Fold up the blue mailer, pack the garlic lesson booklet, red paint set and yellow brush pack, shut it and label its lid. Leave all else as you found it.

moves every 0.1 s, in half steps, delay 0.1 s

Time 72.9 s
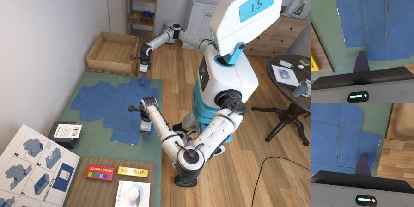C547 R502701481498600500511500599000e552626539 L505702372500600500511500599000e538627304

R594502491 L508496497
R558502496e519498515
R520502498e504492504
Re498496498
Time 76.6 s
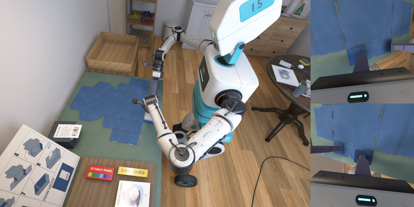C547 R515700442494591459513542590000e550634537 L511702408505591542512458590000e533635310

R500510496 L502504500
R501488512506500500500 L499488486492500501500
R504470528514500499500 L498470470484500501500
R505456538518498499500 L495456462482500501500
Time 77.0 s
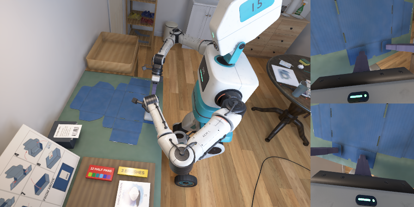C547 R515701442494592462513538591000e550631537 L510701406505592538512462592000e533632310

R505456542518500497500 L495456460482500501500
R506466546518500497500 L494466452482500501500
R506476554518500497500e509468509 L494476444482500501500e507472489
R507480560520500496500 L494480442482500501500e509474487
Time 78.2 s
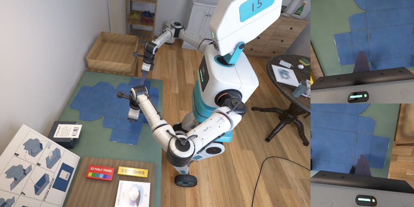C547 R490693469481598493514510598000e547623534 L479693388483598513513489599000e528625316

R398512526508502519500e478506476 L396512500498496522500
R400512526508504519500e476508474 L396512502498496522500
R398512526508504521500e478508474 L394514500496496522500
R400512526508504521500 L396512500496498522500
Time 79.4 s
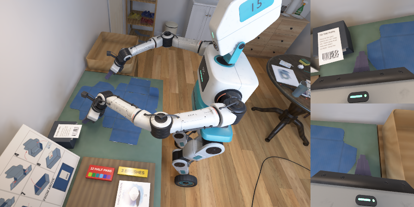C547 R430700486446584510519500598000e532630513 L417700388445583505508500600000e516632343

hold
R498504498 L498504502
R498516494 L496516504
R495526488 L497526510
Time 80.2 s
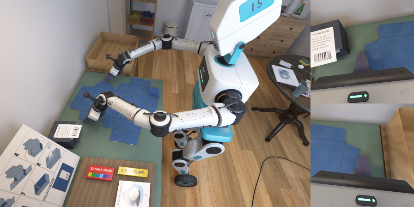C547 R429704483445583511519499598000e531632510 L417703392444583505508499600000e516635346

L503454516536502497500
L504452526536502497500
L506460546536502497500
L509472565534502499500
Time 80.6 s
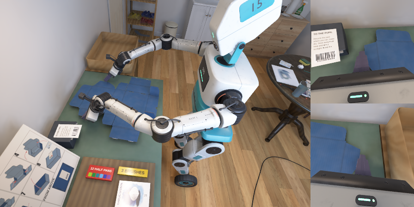C547 R429704484445583512519499598000e531632510 L417694394446580525507475597000e518635338

L509494569526500498500e501514508
L507514562518500499500e499512516
L509524562510500499500
R500500500 L508528554
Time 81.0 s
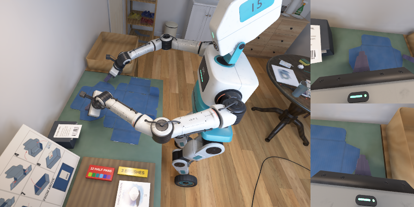C547 R429704482445583511519500598000e531633510 L419694409447575539508458591000e517638342

R500500496 L506536546
R499496492498500500500 L505540538
R499482492486500503500 L502526520
R499464492474500504500 L500510506
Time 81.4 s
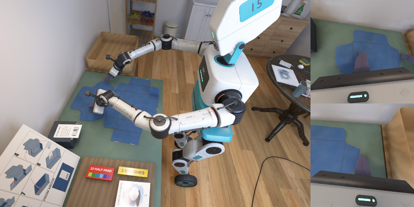C547 R429703481445583509518502598000e532632511 L421702418447575539507458590000e517641348

R499456488466500507500
R496456476464500507500
R495466462466500505500
R492476446468500506500
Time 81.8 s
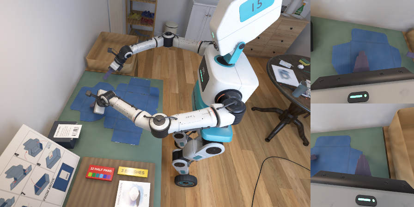C547 R429694477441580489518526595000e535632518 L421702418447575539507458590000e517641349

R491496440476500506500e500510494
R491514438484500503500e490510479
R491524438492500501500 L500500500
R494530444
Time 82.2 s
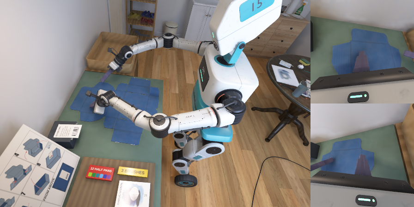C547 R427694464438575477517542589000e533635514 L421702418447575539507458590000e517641348

R494536454
R495540464
R498526478 L500500500
hold
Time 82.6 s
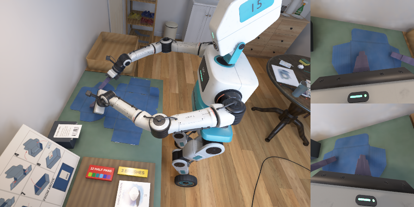C547 R425702455439575477517542589000e531639507 L421702418447575539507458590000e517641348

R500502500
R500496506502500500500 L500496496498500500500
R504472526514500497500 L496472474484500501500
R506446550528500496500 L494446450470500502500
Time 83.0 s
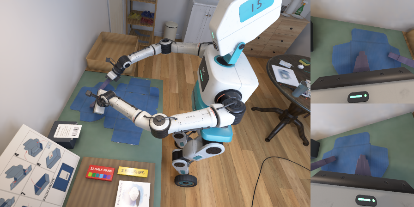C547 R426701455439576478518540590000e531637508 L421701417447576538507460591000e516639348

R510444571536500493500 L493444430464500503500
R516460581535500491500e501452514 L496462418466500501500e499456484
R539490565523498484500e508466525 L522490424473502490500e502466474
R566514545510498477500 L553514438482502479500e509484463
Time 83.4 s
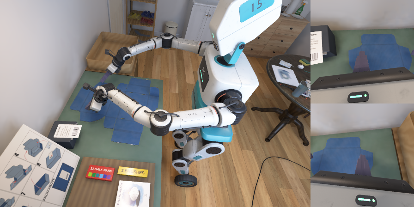C547 R429691471443582497519516597000e532628512 L420691402446582518508484598000e516630344

R581524536506498473500 L568526447488502477500e509490459
R583524534506498471500 L570526446488502475500e511494463
R583528534506498471500 L572526444488502473500e510498467
R581524534506498471500 L570524448488502475500e512498469
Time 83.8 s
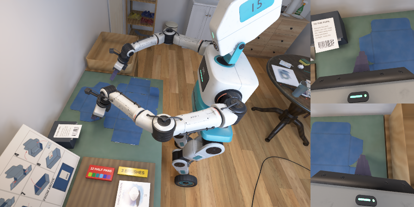C547 R446696479460592501519508598000e536626520 L434696389462592510508493599000e518628335

R583524536506498471500 L572524446488502475500e512500469
R575520532504498474500 L564520451490502477500e508492475
R548516520503500484500 L542516469493502483500e507498487
R516502505502500494500e500496502
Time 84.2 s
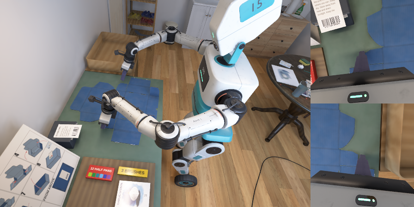C547 R463701486478598504519501598000e540626525 L448701378478597502508500600000e521628329

R502500500e498500496 Le498500504
Re498506498
L498496502
hold
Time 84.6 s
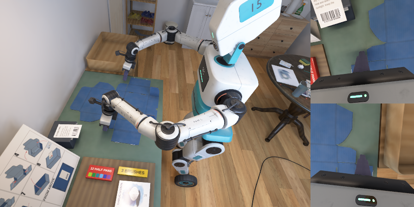C547 R464701486479598504519500598000e539626525 L449701378479598502509500600000e521628329

hold
hold
R454500498503500514500 L457500511501498514500
R405500493504498526500 L415500521502498528500
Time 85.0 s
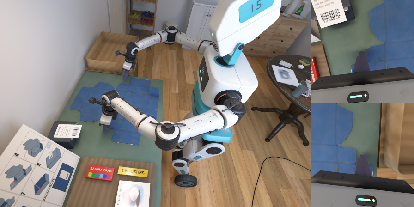C547 R462701486478597504519500598000e538626524 L448701378478598502508500600000e520629331

R389500492504498532500 L400500524502498532500e483508541
R389498492505498534500 L400500526503498534500e487508541
R397504490506498532500 L408506529502498532500e489516545
R411516487506498528500 L422516528502498528500
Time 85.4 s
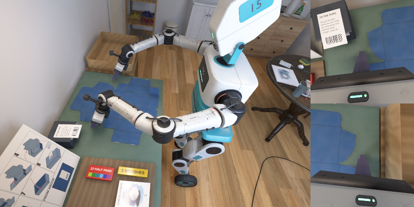C547 R439701485457590507517500598000e533629513 L427701384456590503507500600000e517631341

R445520488503500518500 L451520520499500518500
R479516494501500508500 L483516509
L496508502
R500508498 L498508500
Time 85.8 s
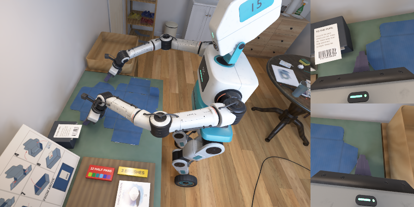C547 R430704483448585509517500599000e531633509 L418704387447585503507500600000e516634345

hold
hold
R497504492 L499506510
R497502486 L501502518
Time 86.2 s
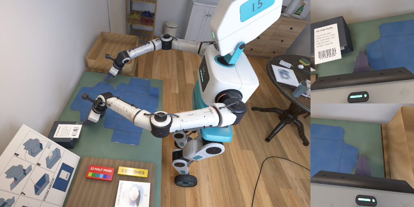C547 R430704483447584510517500599000e531633509 L418704387447585503507501600000e516634345

R497502484 L502502522502500500500
L501500518
L501494510508500499500
L501484508514500499500
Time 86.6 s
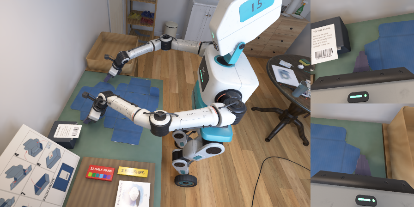C547 R429704481448585510517499598000e530632508 L419704390447585503506500600000e516634346

L501476510518500499500
L501470512522502498500
L501464518528502500500
L502460524530502500500
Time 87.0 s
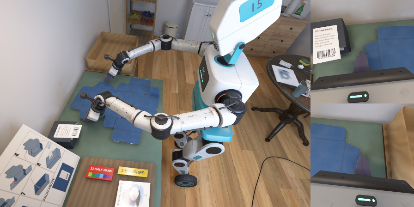C547 R429704481448585510517499598000e530632508 L419698390448584515506486599000e517634340

L502472522522502498500
hold
hold
hold
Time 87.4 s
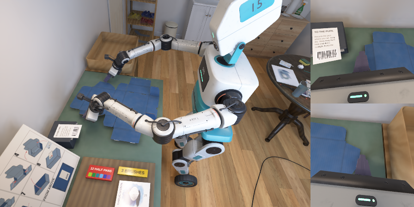C547 R429704482448585510517499598000e530632508 L419694393449582525506475597000e518634338

hold
L504488532516500501500
L506482558528500500500e502504496
L507496570526500498500
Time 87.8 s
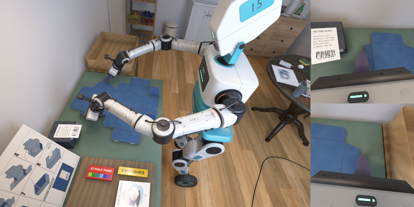C547 R429704482448585510517499598000e530632508 L419692396448580530506468595000e518634337

L508516572518502499500
L507526566
L506532558
R497502492 L506542550
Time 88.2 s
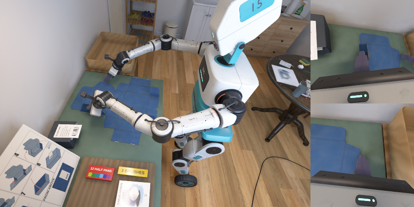C547 R429704482448585510517499598000e530632508 L421695410449577539506458591000e517638343

R497500490 L505546540
R499500488 L504530522
R499498488496498500500 L503510512502500500500
R499492488492498501500
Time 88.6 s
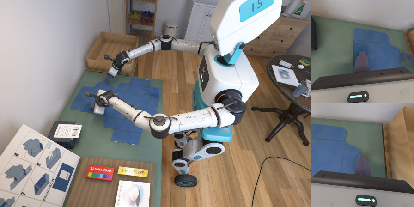C547 R429704481448585510517499598000e530633507 L422702416449577538506458591000e517640347

R499484488486498503500 L502504506
R499474486480498504500
R497470484476498504500
R496464476472498504500
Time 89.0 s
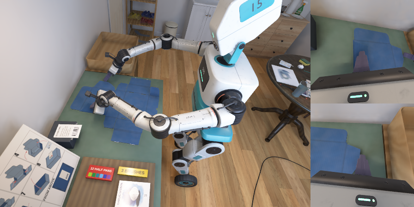C547 R429700481447585502517509598000e532632513 L422702416449577538506458591000e517640347

R495458466466500507500
R494462450464500507500
R493476438466498505500e507506508
R494498428472498504500
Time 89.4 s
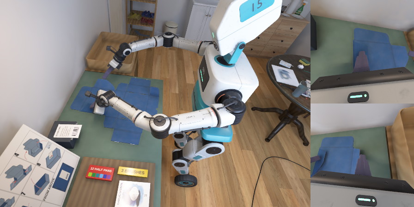C547 R428692474443580483517531593000e535632517 L422702416448577538506458591000e517641347

R493518430482498503500
R493526436490498501500
R494530442496500500500
R494540450
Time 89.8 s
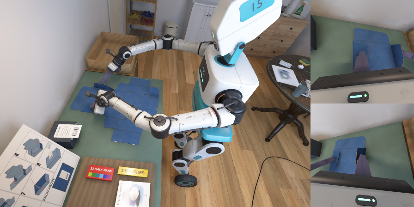C547 R427695460442577474515542589000e532637511 L422702417448577539506458591000e517641347

R497544460
R498526476
R499510490
hold
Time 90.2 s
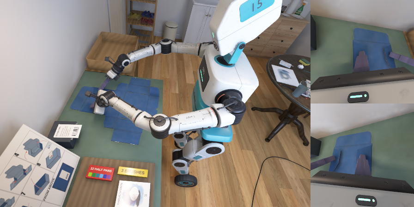C547 R426701454441577474516542589000e531639507 L422702417449577539506458591000e517641347

R500500500502498498500 L500500502498502498500
R502476520514498497500 L498476480486502499500
R506450548528500496500e492446507 L496450452472500500500
R508446576536502495500 L492444426464498503500e495442488
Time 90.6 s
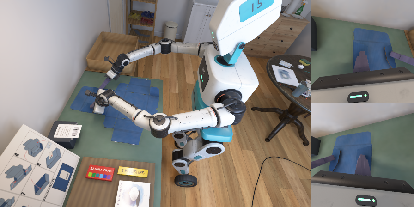C547 R426698457443579479515535592000e530634507 L421698414449579533506465594000e516636347

R514460583535500491500 L496460418466500501500e497450486
R537488569523498484500 L522488424475502490500
R566512547512498479500 L556514440483502481500
R579522538508498477500 L570522446486502479500
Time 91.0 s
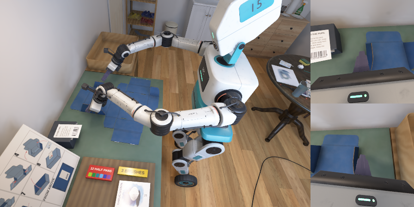C547 R433692472450587496517514598000e532627513 L424692397452586515506486599000e517629341

R581524538506498475500 L572524448488502477500
R581526538506500473500 L572524446490502475500
R581524536506500473500 L570524448488502477500
R581524536506498473500e518492531 L572524448488502477500e512492469
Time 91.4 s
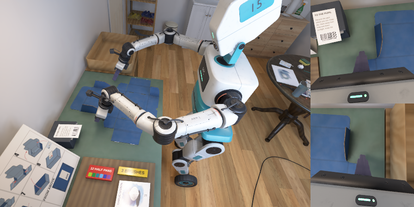C547 R451697480466594501518506598000e537627521 L440697386467594507506494600000e520628331

R575522534506498475500 L568522451490500477500
R548512520 L542512469495500484500
R517504507502500494500
R502502502
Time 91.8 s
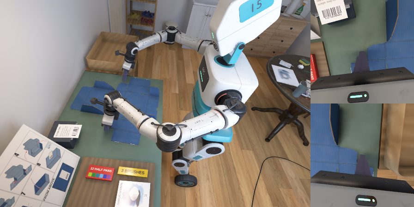C547 R463701486478598503517500599000e539626525 L451701377479598502506499600000e522627327

hold
hold
hold
R502518496 L500518504
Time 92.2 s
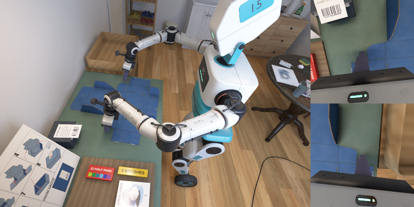C547 R463701486480598504517500599000e539626525 L451701377480598502506499600000e521627327

R501532492 L499532510498502500500
R499522488 L500524520
R499504484 L502500528502500502500
L504478526516500499500
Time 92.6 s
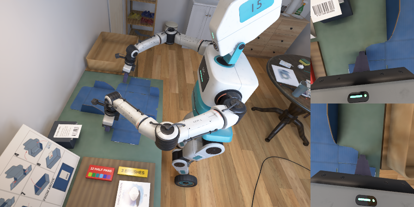C547 R464705484480598504517499599000e538628524 L451705381479598502507500600000e520629330

L501456514526500498500
L502442520534500499500
R500502494498500500500 L502442532538500499500
L506452550536502497500e509498483
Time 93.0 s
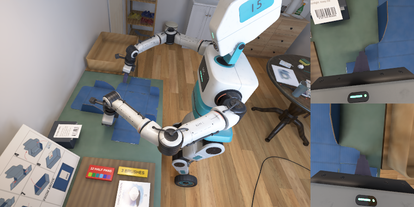C547 R464705484480598504517499598000e538628523 L452694385480595524506477597000e524629323

L507466568532502498500
L508490580526500498500
L510516579518500499500
L508530578
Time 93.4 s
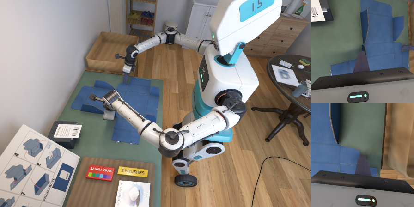C547 R464705483480598504517499598000e538628523 L454691401483589542506459591000e523632325

R500502494 L507536570
R499502492 L506550558e487518535
R499498488496500500500 L503554544e490516529
R499478484486500503500 L502536524
